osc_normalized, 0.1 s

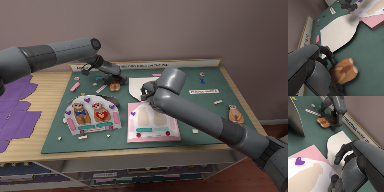R 500 -26 56, -8 2 -100, 93 37 -7, 12, tips 17 26 108, 26 67 109, 6 43 74, -13 40 67. L 646 147 20, -1 -1 -100, -17 99 0, 28, tips 17 -16 108, 27 -77 109, 6 -44 74, -13 -40 66. Base. Camera 126 0 554, 63 0 -77, -1 -100 0

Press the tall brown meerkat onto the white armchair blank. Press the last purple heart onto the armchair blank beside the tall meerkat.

[0.127, -0.126, -0.001, 0.027, 0.001, -0.188, 0.74, 0.000, 0.000, 0.000, 0.000, 0.000, 0.000, 0.000, 0.000, 0.000, 0.000, 0.000, 0.000, 0.000, 0.000, 0.000, 0.000, 0.000, 0.000, 0.75, 0.000, -0.010, -0.006, 0.000, 0.011, -0.005, 0.000, 0.000, -0.008, 0.000, 0.000, -0.008, 0.000, 0.000, 0.000]
